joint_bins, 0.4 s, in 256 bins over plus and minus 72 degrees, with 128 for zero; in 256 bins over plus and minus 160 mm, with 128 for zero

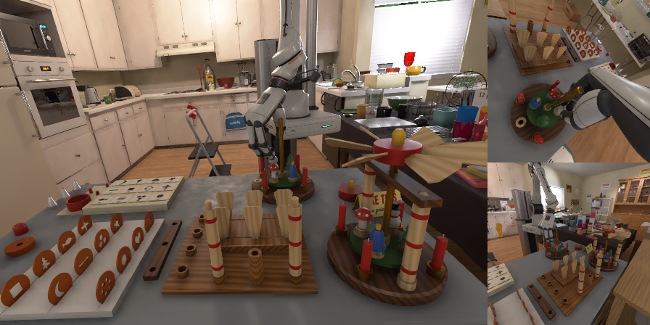R joints 25 6 132 -54 35 76, 451 -243 122, -5 14 -99, 30 -94 -14, 11, tips 22 49 176, 34 79 178, 10 83 179, -14 60 80, -31 59 72. Torso joints 540. Base. Camera 1154 -481 371, -92 19 -35, 23 97 -8

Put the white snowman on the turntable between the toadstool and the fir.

128 128 128 127 127 129 0 128 127 129 128 128 128 128 127 127 128 128 128 128 128 128 128 128 128 128
